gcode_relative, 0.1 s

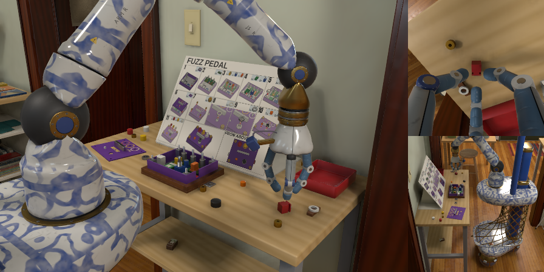R 402 -285 56, -1 0 -100, 87 49 0, 27, tips 0 -21 147, 19 11 146, -18 11 147. Base. Camera -272 -591 432, 74 58 -34, 62 -78 0

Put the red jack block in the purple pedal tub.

G91 G1 X0.0 Y-0.8 Z-0.2
